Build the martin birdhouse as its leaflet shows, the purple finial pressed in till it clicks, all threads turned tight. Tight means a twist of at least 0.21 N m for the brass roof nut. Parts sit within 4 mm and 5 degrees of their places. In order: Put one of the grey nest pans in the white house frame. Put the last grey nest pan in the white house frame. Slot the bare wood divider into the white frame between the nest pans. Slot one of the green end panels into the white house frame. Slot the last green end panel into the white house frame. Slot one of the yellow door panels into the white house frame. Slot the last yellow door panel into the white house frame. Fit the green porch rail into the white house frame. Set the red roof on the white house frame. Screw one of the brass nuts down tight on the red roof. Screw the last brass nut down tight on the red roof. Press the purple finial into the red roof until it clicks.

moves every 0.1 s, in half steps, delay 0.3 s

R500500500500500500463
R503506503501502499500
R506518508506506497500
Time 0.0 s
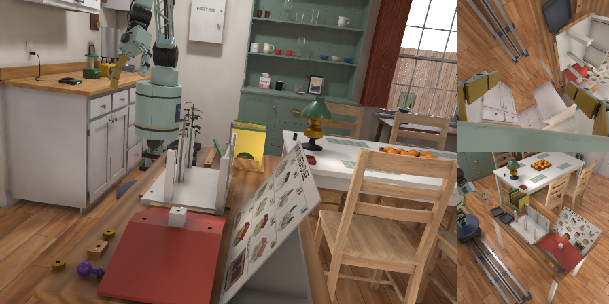C516 R395546628501580440575459448176e396386752

R518540519511510494500
R529562533517516491500
R535570541518518489500
R535564541518518489500
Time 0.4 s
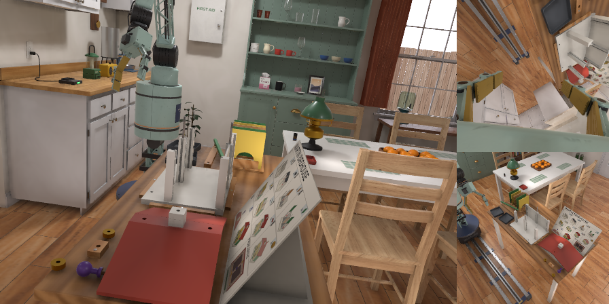C516 R395548629501581442573459445153e396386751

R537558540518516489500
R545564545519516488500
R554572556522518485500
R566580567526520484500
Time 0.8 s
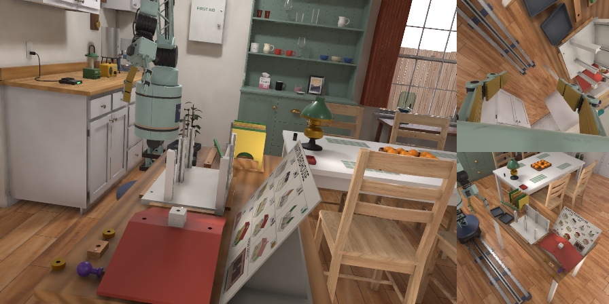C516 R402561637501588452562462431139e399390745

R577580570529522481500
R582574571529522481500
R580566569528522482500
R583562569528520479500
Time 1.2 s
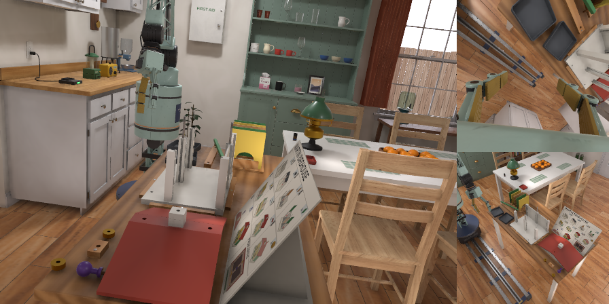C516 R413577649504594466547468418139e405395739

R587556568528520479500
R591552566526520478500
R596546565526520478500
R593544562525520477500
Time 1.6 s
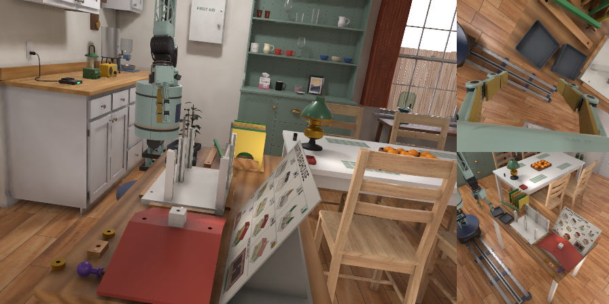C516 R430591663512598482529479407139e412401731

R588536552523520478500
R575528543518516481500
R553516528514512485500
R532508516508506488500
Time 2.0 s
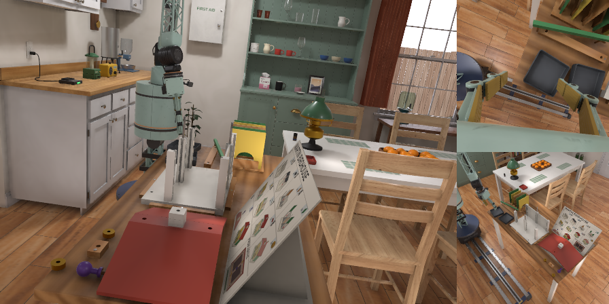C516 R450601676523597495512492401139e420408725

hold
R503500500
hold
hold
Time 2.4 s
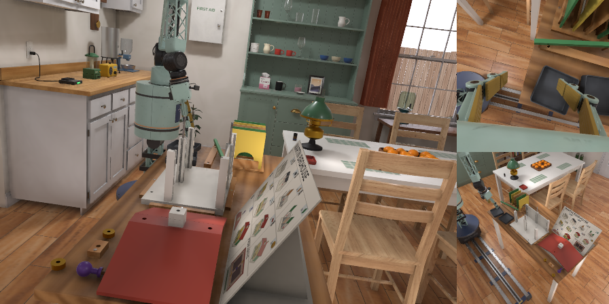C516 R460604682530595501504500400139e425413722

B500498500
B500491500
B500479500
B500466501
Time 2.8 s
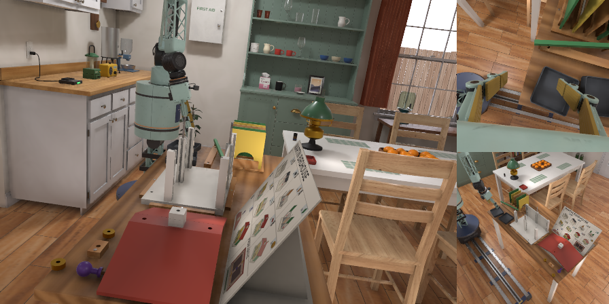C516 R460604682531595501504500400139e424413721

B500454501
B499446501
B499440501
B500437501
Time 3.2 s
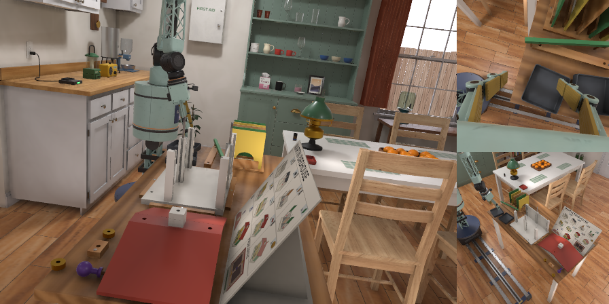C516 R459604672531595501504499400139e424413714

B500437501
B499440501
B499445501
B500453501
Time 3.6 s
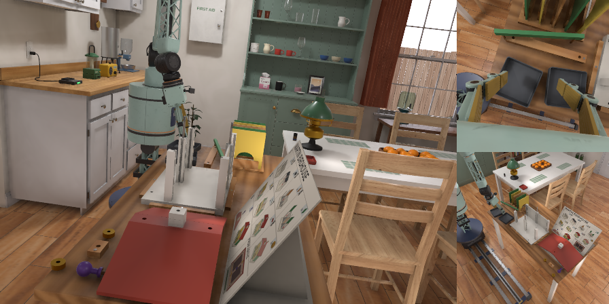C516 R457604647531595501505500400139e422413690

B500464501
B499476500
B499488500
hold
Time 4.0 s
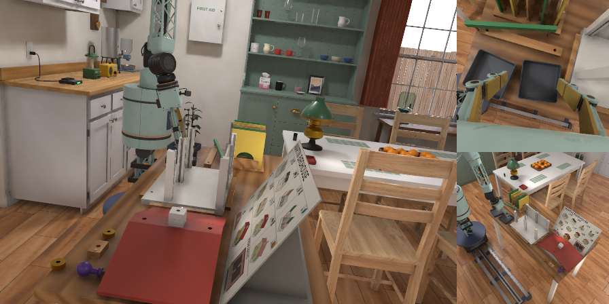C516 R456604626531595502505500400139e420413667

hold
hold
hold
hold
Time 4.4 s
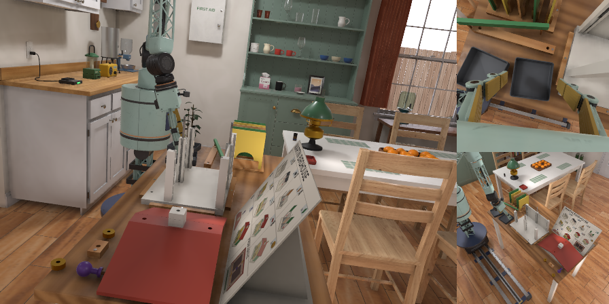C516 R455604621531595502505500400139e419413660

R504514501
R509530503
R513544504
R513546504500502500500
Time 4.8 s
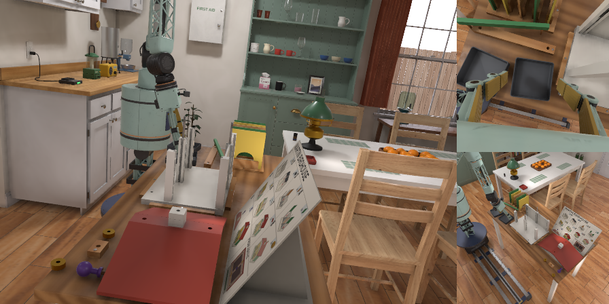C516 R455604621531595501505500400139e420413661

R510542504
R509530503
R504516501
hold
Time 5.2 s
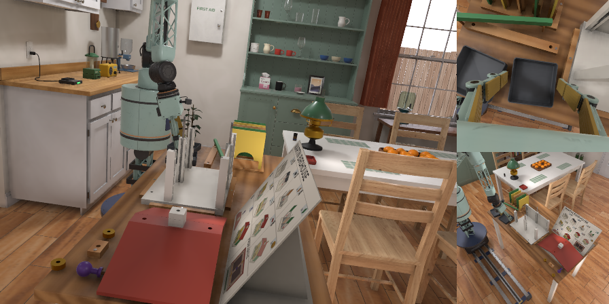C516 R458613622531595502505500400139e423419656

hold
R500498500500500500484
hold
hold
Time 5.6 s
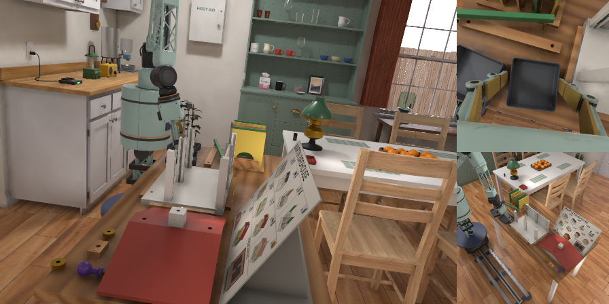C516 R459616622531595501504500400139e424422653

hold
hold
R500500500500500500495
hold
hold
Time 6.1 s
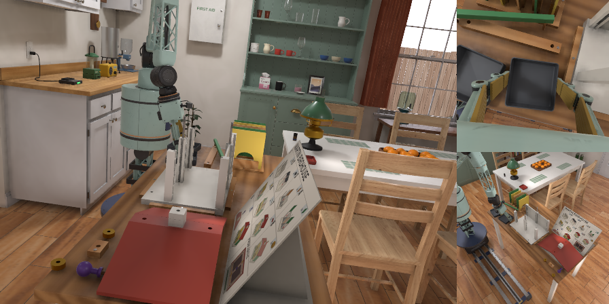C516 R459616622531595501504500400127e424422654

R500482500
R500458500
R499426501
R499406501
R500392500
R500388500
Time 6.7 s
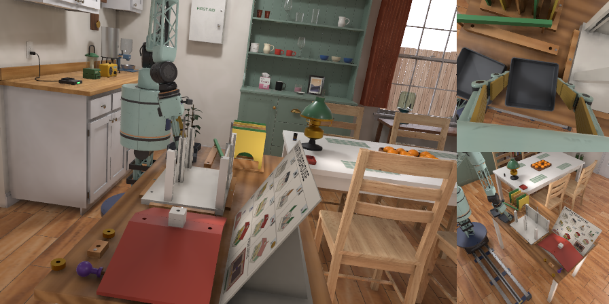C516 R459610622531595501504500400127e423419656

R500388500
R500386500
R500386500
R501386499
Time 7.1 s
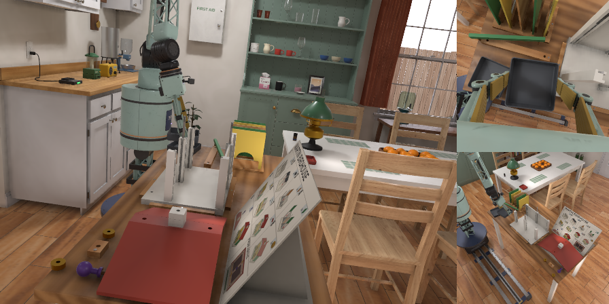C516 R459588622531595501504499400127e420403671

R504388490
R508392477
R514404453503502500500
R520422429
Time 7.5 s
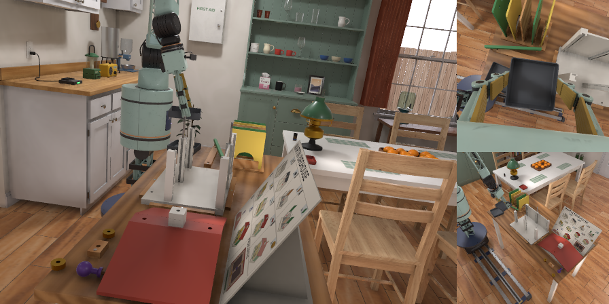C516 R459564622531595501504499400127e416390687

R528450406501504499500
R530472394499504499500
R533492389497506497500
R533498389
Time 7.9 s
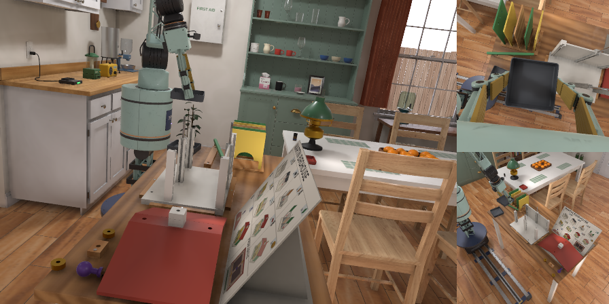C516 R461545611530595502503501400127e414385695

R533502386496506496500
R533502386494506497500
R532502387494506497500
R533502389494506497500
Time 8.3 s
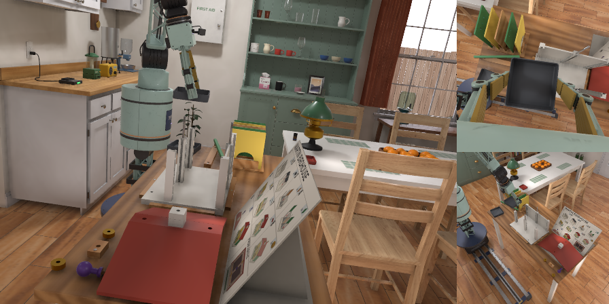C516 R467543589530595502500502400127e417393683

R534504387496506496500
R534504387496506496500
R533504386
R533504386494506497500
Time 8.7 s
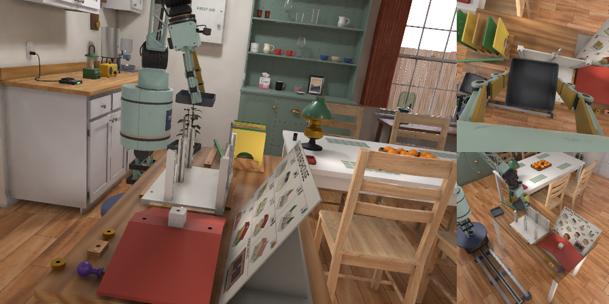C516 R473543566530595501497502400127e421405669

R533508389494506497500
R532520393494506497500
R524552419
R518584448
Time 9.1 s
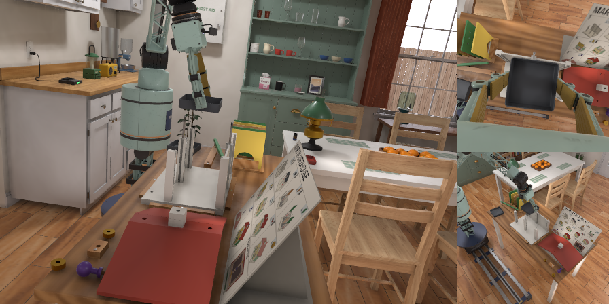C516 R479543543530595500493502400127e425422654

R511594477
R504584493
R500566500
R500548503
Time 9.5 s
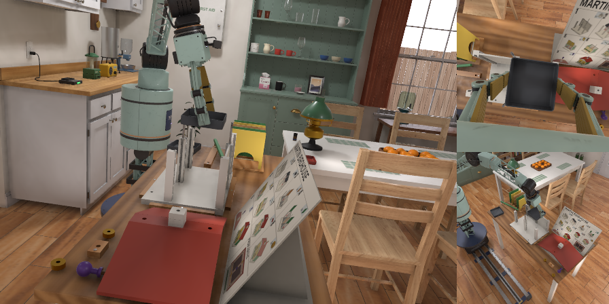C516 R483554529530595499492501400127e429442641

R501524501
hold
hold
hold
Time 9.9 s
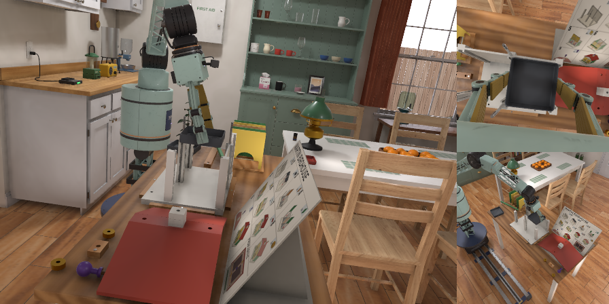C516 R483567528531595497491500400127e429446638

hold
R500518500501502499500
R500540500
R501568499
R500582500
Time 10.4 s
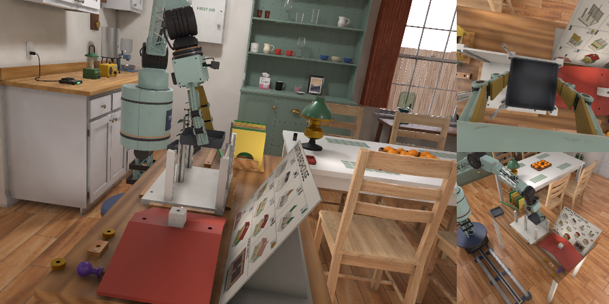C516 R484567528531595497491500400127e429446638

R499596499499500499500
R499602499
R499602501
R500598500
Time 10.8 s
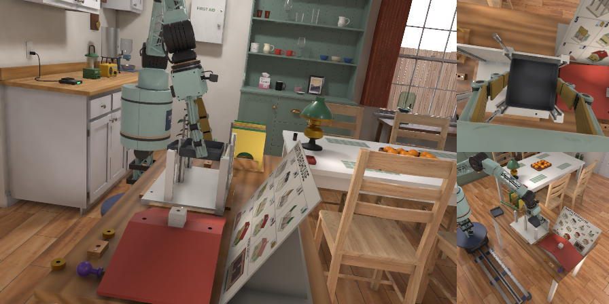C516 R484579528531595498491501400127e430452635

R499580501
R500562500
R500542500
R500530500
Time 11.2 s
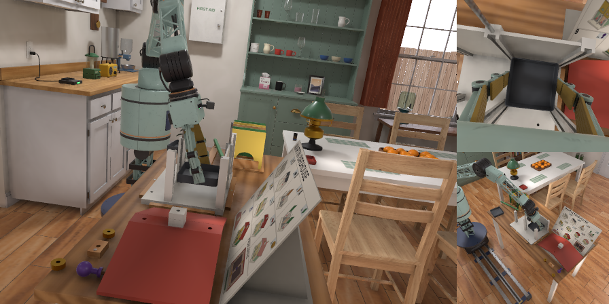C516 R484600528532595498491501400127e431463630

R500518500
hold
hold
hold
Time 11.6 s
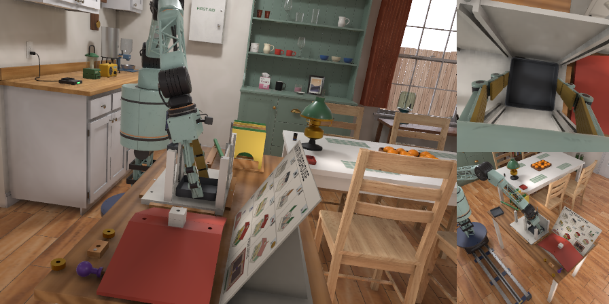C516 R484610528532595497491500400127e431469628

R500500500500500500515
hold
hold
hold
hold
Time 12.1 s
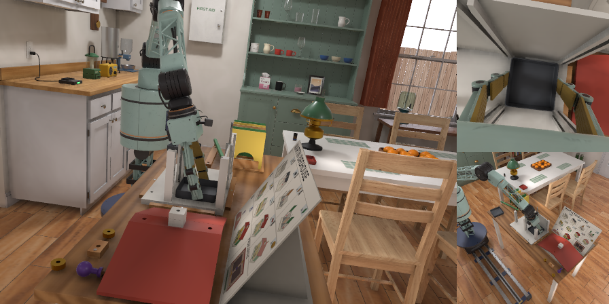C516 R484611528532595497491500400127e431469628

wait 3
R500492500
R500482500
R500464500
R500452500500500500504
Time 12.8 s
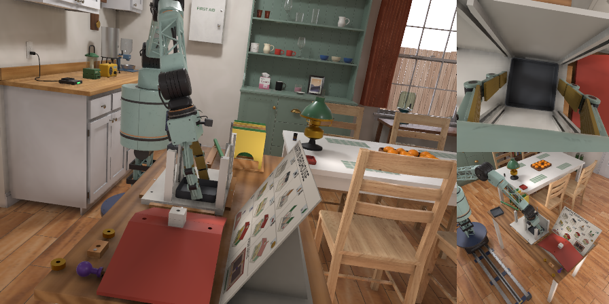C516 R484611528532595497491500400142e431469628

R500440500
R500436500
R500434500
R500434500
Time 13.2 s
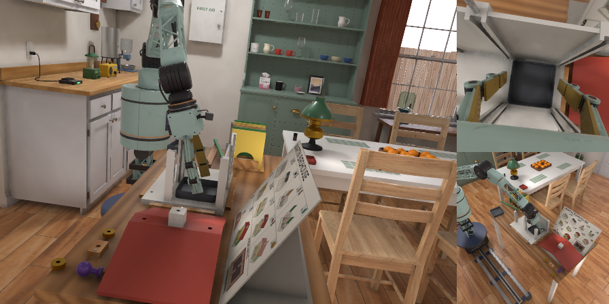C516 R484605528532595497490500400142e431465630

R499432501501500501500
R496434504
R489434509502502504500
R475436518502506510500
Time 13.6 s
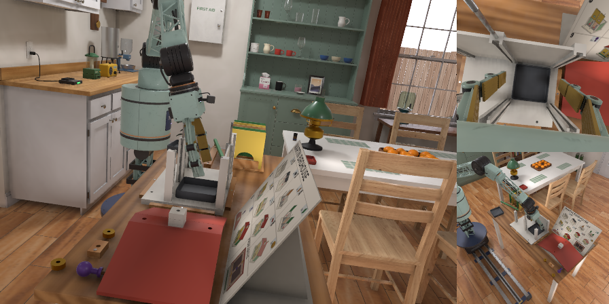C516 R484591528532595496490500400146e430457633

R450440536499512518500
R425446553498516526500
R408454570495518531500
R402466575493518534500
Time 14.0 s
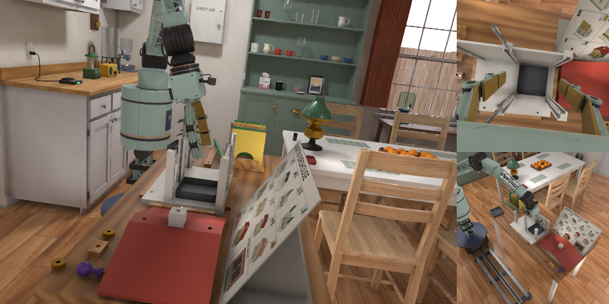C516 R481577530529596496488499401146e429447637

R405486581491516533500
R411506584490514531500
R424536585491512527500
R438556587491508522500
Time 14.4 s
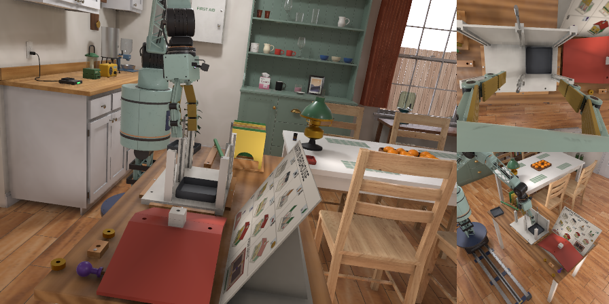C516 R464568543511599489476492403146e427426651

R452566595492502514500
R465566604493498510500
R480562615496496504500
R490558619497496500500
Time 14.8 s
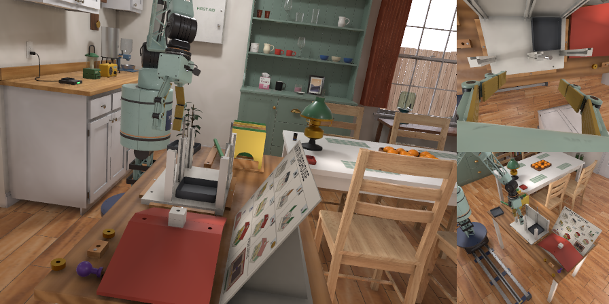C516 R448574560494598480470479407146e427413662

R499550625501494496500
R506546629505494491500
R510538630508494488500
R511532626509494487500
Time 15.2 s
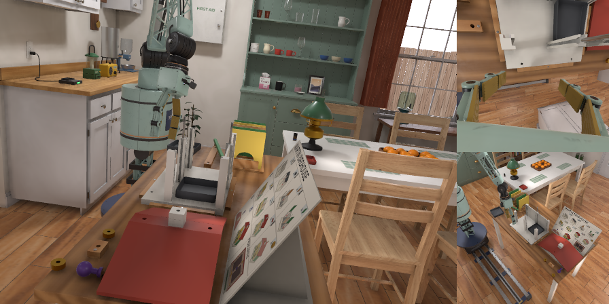C516 R443586583492596473473472408146e428407669

R509526596510496490500
R505520562508498494500
R503520547507500496500
R503520544506500497500
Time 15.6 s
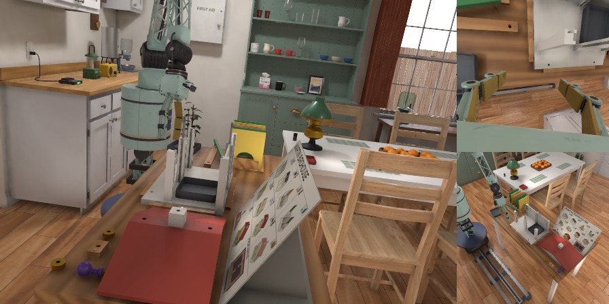C516 R445593608501597475476476406146e429403674

R503516541506498497500
R504514542504498496500
R504512539
R503510538504500496500
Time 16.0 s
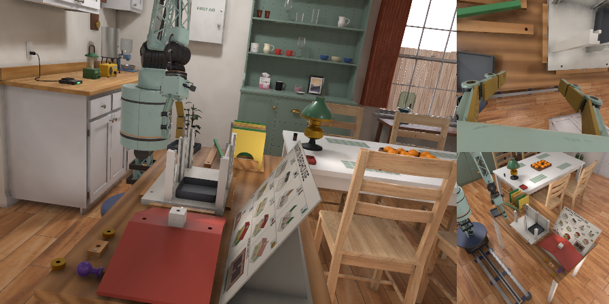C516 R446595618505597478475480405146e429402675

R504512539504498496500
R504510537504498496500
R506508538506498497500
R504508537507500496500
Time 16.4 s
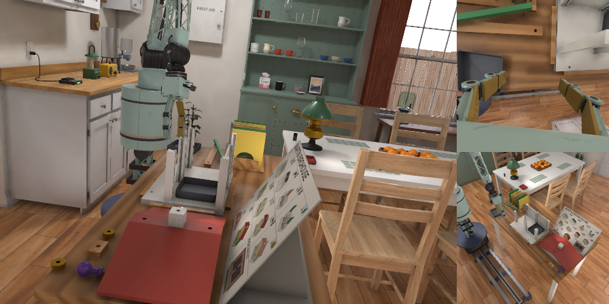C516 R448596625507598480476482405146e429401676

R504508537
R504508537507498496500
R505508535
R504508539505498494500
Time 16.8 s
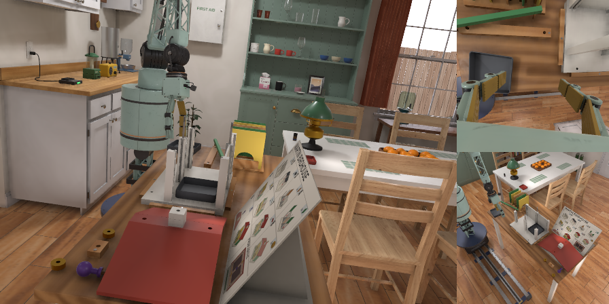C516 R449597632510598482476485404146e429400677

R509512569508498491500
R515516601514498488500
R516520606514498488500
R516526589512498490500
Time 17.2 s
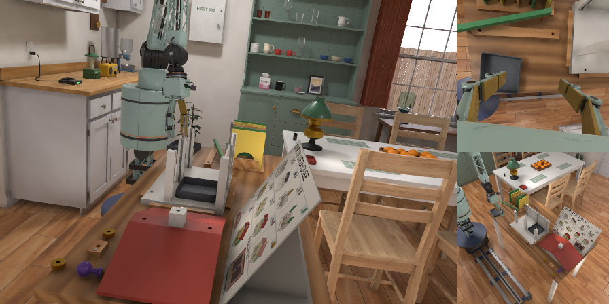C516 R450598639513598485477488403146e429400678

R510526559510498493500
R505520535
R501512517506500497500
hold
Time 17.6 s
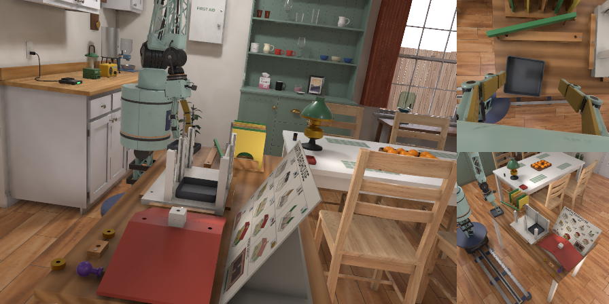C516 R453601658520598492477497403146e431401677

hold
hold
hold
hold
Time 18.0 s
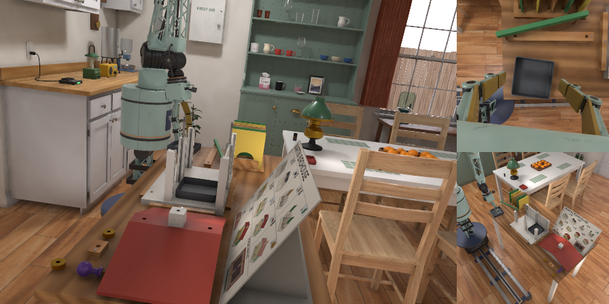C516 R454603662522597495477500403146e432403675

R503516500
R507532498
R511546497
R510548498
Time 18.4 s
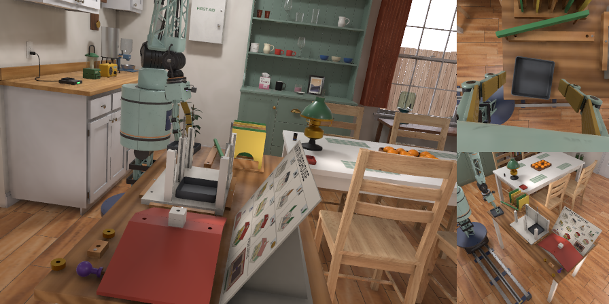C516 R454604662522597495477500403146e432403675

R508542500
R507532498497500500500
R504516498
hold
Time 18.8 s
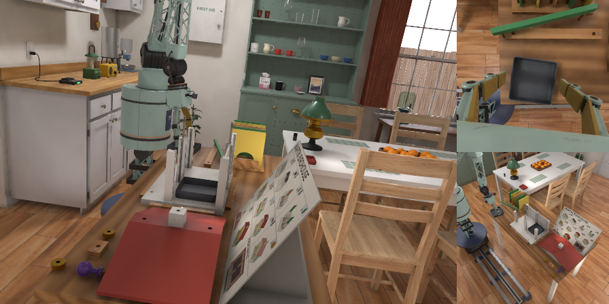C516 R456612662522598496477501403146e436411668

hold
R499498501500500500476
hold
hold
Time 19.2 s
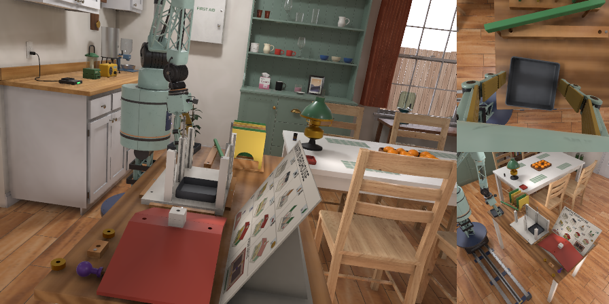C516 R457616662522597495477500403146e439416664

hold
hold
hold
hold
